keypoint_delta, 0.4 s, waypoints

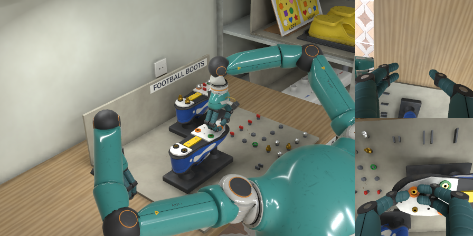R 101 921 1502, 0 100 0, -69 0 -73, 13, tips 0 -17 129, 12 14 131, -12 13 131. L -219 899 1138, 1 100 1, -82 0 58, 62, tips 0 40 145, 12 -39 146, -12 -39 147. Base. Camera 1076, -3 50 86, 100 5 0

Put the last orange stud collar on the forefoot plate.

R500502500497500497503500504t500501500i500499500m500498499 L500500500496500503504500498t500500500i500500500m500500500 B500500500
